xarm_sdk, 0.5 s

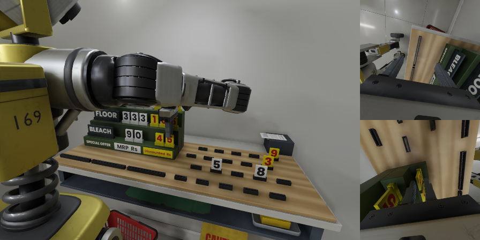R 419 -226 125, 4 -1 -100, -98 17 -4, 22. L 348 204 184, 0 0 -100, 98 -18 0, 80. Base. Camera -298 -344 399, 96 10 -28, 11 -99 2
right.set_servo_cartesian([418.7, -225.8, 125.4, -177.8, -0.2, -99.8])
right.set_gripper_position(168)
left.set_servo_cartesian([348.4, 203.7, 183.9, -179.9, 0.1, 79.8])
left.set_gripper_position(621)
base.move(0.0, 0.0, 0.0)

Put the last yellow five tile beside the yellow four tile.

right.set_servo_cartesian([381.3, -287.9, 178.8, -178.5, -0.3, -99.8])
right.set_gripper_position(477)
left.set_servo_cartesian([348.3, 203.7, 183.9, -179.9, 0.1, 79.8])
